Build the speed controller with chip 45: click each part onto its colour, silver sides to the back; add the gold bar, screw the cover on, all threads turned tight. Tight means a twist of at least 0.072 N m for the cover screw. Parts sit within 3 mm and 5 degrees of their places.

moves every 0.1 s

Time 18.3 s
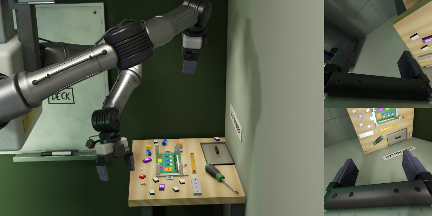C520 R518605640488593534503466594094e479570556 L461691622517597480575500566094e470614704

R486512535521505511500e508521496
R484509536523506514500e508523495
R484505536524508516500e507524493
R485502535525511518500e508527493
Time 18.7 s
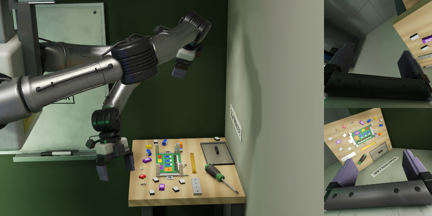C520 R512608655477573564521439577094e482579555 L461691622517597480575500566094e470614704

R486498533525513520500e508529493
R489495530525515522500e507531491
R493491527525516525500e506533493
R499490523525518527500e505535493
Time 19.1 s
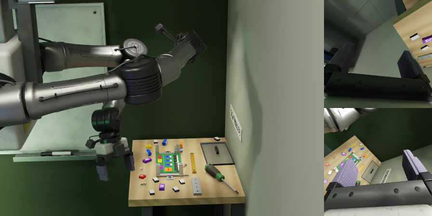C520 R508605668476536590556430544094e485591552 L461691622517597480575500566094e470614704

R504491517523520529500e504536492
R509492511521521532500e502535492 Le500500501
R515496506519522534500e501535493
R521502500517524535500e499539491
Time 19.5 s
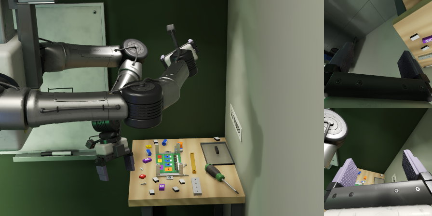C520 R513603672498501600590457502094e486605549 L461692622517597480575500566094e470614704

R523508495515524536500e498538493
R525515490513524537500e496538493
R525523488510524536500e494538495
R522528491506524532500
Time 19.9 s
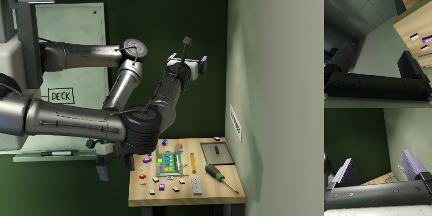C520 R523610668535492593593509466094e485621546 L461691622517597480575500566094e470614704

R517528498502523527500e492527511
R511532503496522525500e491523518
R505537503491519524500e490522520
R499542500488517524500e490520519
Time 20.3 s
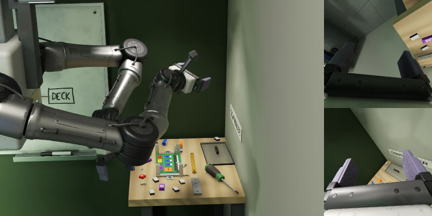C520 R527624668560515579571536439094e481631552 L461691622517597480575500566094e470614704

R495545495486515523500e489521517
R491546492484512523500e489520515
R485546491483509523500e489518514
R480543490482506522500e489516513
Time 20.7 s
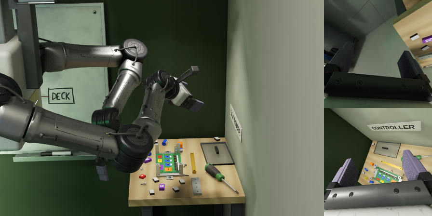C520 R522643665560551561546540421094e477639559 L461691622517597480575500566094e470614704

R481541485482505520500e489516511
R487539478482506518500e490516507
R495538469482508516500e491516502
R500535464482508513500e492515499
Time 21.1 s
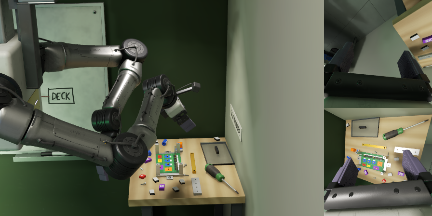C520 R517659655548578540529529409094e473646561 L461691622517597480575500566094e470614704

R501532463483508512500e492514497
R500529464484507511500e493513497
R498526467486506511500e494512497
R496523471487505510500e494510497
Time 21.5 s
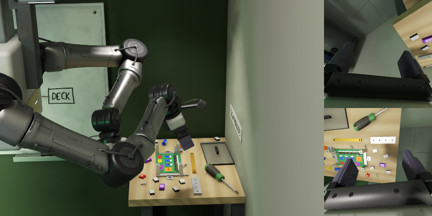C520 R516671641537591518517513402094e470652560 L461691622517597480575500566094e470614704

R496518475489504509500e495508498
R496514479491503507500e496507499
R496511483493503506500e497506499
R496508487494502505500e497504499
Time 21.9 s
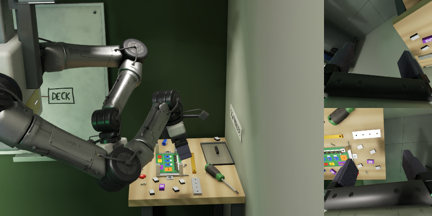C520 R514677632528596505512502401094e468655559 L461691622517597480575500566094e470614704

R497506492496501503500
hold
R500501499
hold
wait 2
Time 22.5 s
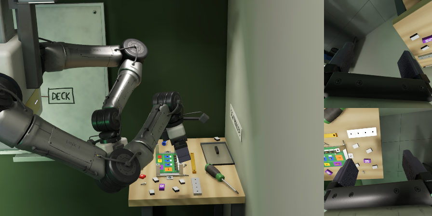C520 R514678631526596503511500401094e467656559 L461691622517597480575500566094e470614704

Le494512505
Le486527512
R499500500500500501500 Le480537515
Le478539514
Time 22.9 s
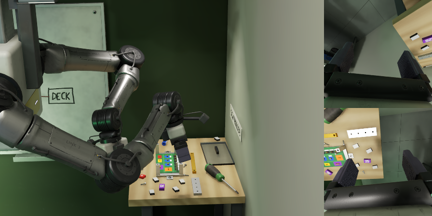C520 R514678631526597503511500401094e467656559 L461691622517597480575500566094e466623708

Le478537510
L500501500500500499500e477538508
Le476538506
Le475537503
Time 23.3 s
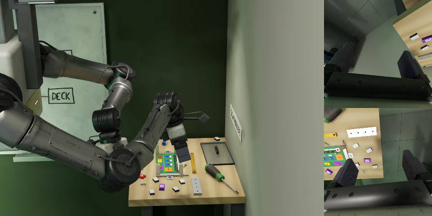C520 R514678631525597503511500401094e467656559 L461692622517597480575500566094e456638712

Le475535501
L501500500e475535498
Le475535496
Le474534493
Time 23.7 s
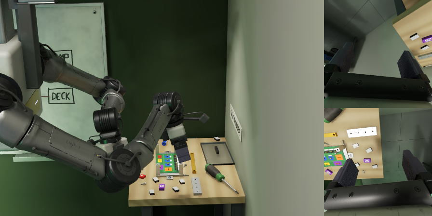C520 R514678631525597503511500401094e467656559 L461691622517597480575500566094e446653712

Le473533491
Le473533488
Le472533486
Le472532483
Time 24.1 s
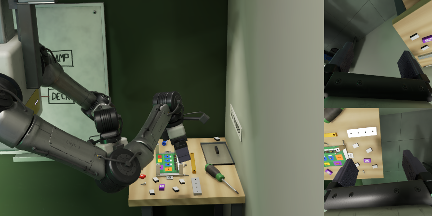C520 R514678631525597503511500401094e467656559 L461691622517597480575500566094e434667708

Le471531480
Le471530477
Le471528474
Le470527471
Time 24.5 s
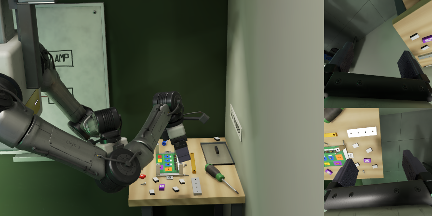C520 R514678631525597503511500401094e467656559 L461691622517597480575500566094e422679699

Le471526468
Le475521470
hold
hold
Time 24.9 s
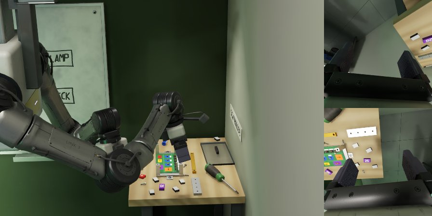C520 R514678631525597503511500401094e467656559 L461692621517597480575500566094e412687689

hold
hold
hold
B501500502
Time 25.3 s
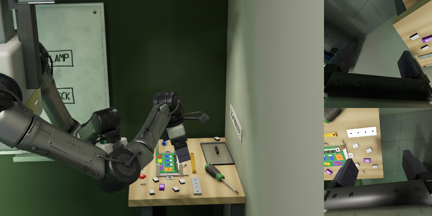C520 R514678631525597503511500401094e467656559 L461692622517597480575500566094e412687689

B505500511
B511500523
B518500537
B525499549
